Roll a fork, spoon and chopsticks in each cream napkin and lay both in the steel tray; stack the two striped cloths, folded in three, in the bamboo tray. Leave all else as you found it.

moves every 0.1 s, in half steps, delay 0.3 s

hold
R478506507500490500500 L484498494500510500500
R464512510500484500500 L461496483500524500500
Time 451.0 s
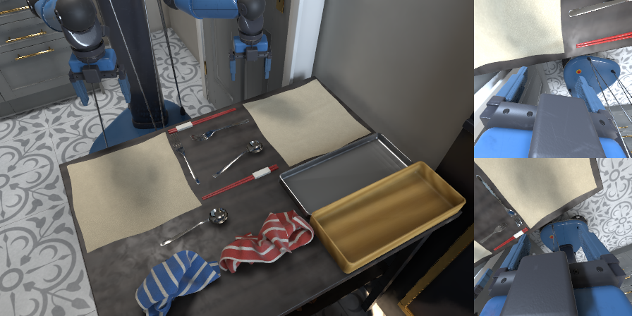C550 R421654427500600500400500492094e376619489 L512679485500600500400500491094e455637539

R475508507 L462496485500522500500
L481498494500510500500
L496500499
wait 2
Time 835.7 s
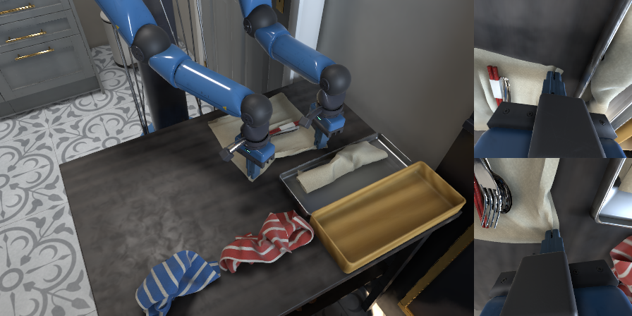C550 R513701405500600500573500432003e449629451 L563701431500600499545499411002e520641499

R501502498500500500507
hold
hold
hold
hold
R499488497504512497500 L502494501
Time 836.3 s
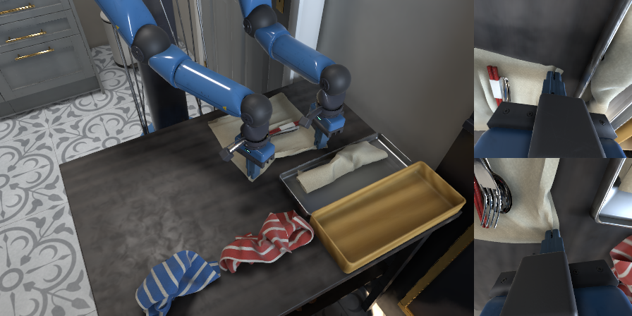C550 R513701405500600500573499432002e449629451 L563701431500600499545499411002e520641499

R497474496506522492500 L503480504
R495468502504526488500 L502470505
R491470509502528487500 L496470512499502497500
R489470512502526487500 L492470516496502495500
R486470518504524488500 L490470520495500497500
R486476524503518490500 L489476526496500498500
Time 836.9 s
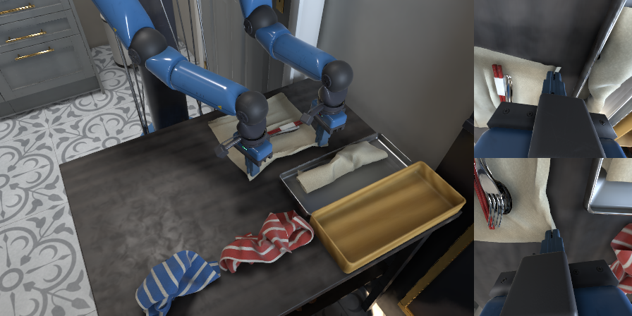C550 R512696404506600502563498422002e446632452 L563697432500600499545499411002e520641500

R483482529501512494500 L487480529496500498500
R482484531500506496500 L484484532
R485486530502504496500 L485488530
R489492521 L491492522
R495496511501502498500 L496496512500500500500
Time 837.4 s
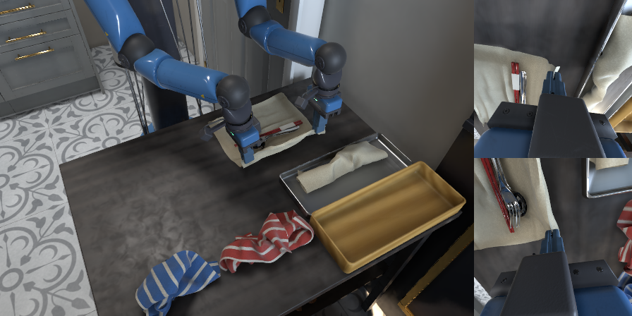C550 R509689410516599502546494412002e437639458 L560690438503600495545494411002e515645507

R498498504 L498498504
hold
hold
L500500500
hold
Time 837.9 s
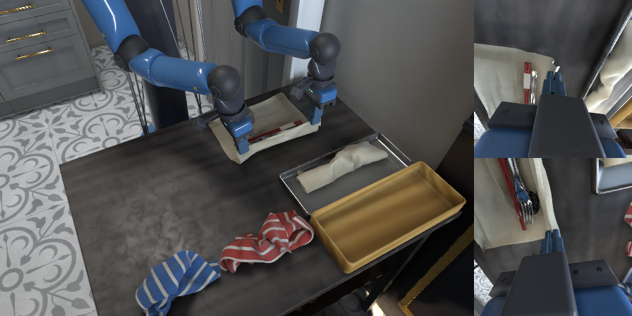C550 R506687415518598502544493410002e433642462 L558688443503600495545494411002e513646511

R495500509 L495500509
R488502523502498501500 L488500523
R483502534504498502500 L483500534502498501500
R482502536505498503500 L481500537504498502500
R484506532505500503500 L482502536504500505500
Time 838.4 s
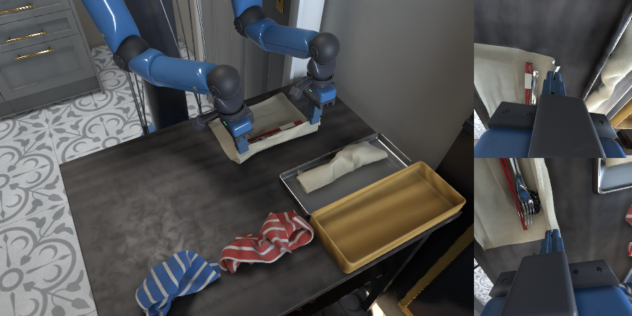C550 R505687416518598502544494411002e432642462 L557688444503600495545494411002e513647511

R485510529507500504500 L485510530506500505500
R487514525507498504500 L486516527507500504500
R490516524507498504500 L487518525507500504500
R491518522507498504500 L488520523507500504500
R491522518505498503500 L489524521507500504500
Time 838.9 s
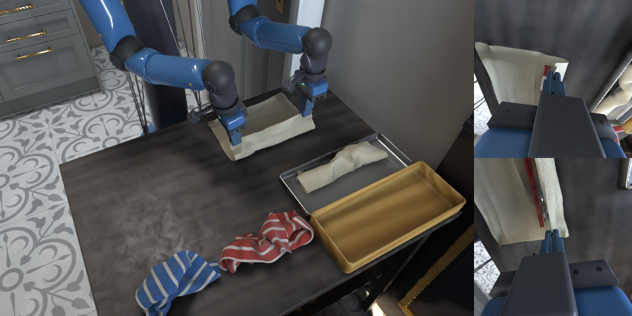C550 R501689425516599507545499411002e428645466 L552689453500600499546499411002e509649518

R492522516505500503500 L490524520505500503500
R494522512504500502500 L492524516504500502500
R495518509502500501500 L495518511
R497510505502500501500 L496510507502500501500
R498504504 L498506504
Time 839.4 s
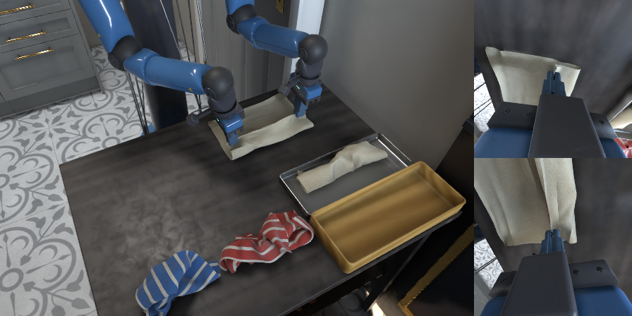C550 R499695430513598513546506412002e426646468 L549695459497600505545506411002e507649521

hold
hold
hold
hold
R500500504 L498502504501500498500
